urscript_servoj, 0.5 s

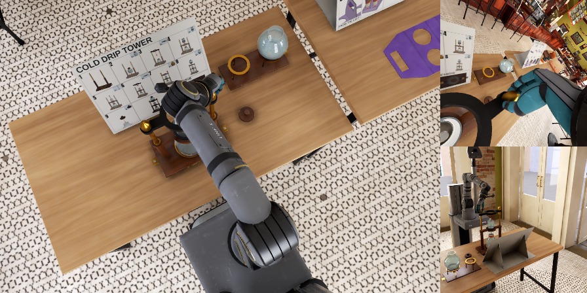R joints 6 0 9 106 -38 65 84, 454 -73 375, 0 1 -100, 39 -92 0, 18, tips 12 25 104, 18 54 105, 3 55 105. Torso joints 572. Base. Camera 136 74 1210, 21 -12 -97, -48 -88 0
servoj([0.1023, -0.0069, 0.1536, 1.8511, -0.6626, 1.1393, 1.4622])
rq_move(199)
set_thumb([0.012, 0.025, 0.104])
set_index([0.018, 0.054, 0.105])
set_middle([0.003, 0.055, 0.105])
set_torso([0.572])
set_base([0.000, 0.000, 0.0000])

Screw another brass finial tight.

servoj([0.0394, 0.3786, 0.1170, 1.3679, -0.5662, 1.7801, 2.1868])
rq_move(247)
set_thumb([0.015, 0.049, 0.094])
set_index([0.017, 0.039, 0.099])
set_middle([0.004, 0.045, 0.101])
set_base([0.000, 0.000, 0.0001])
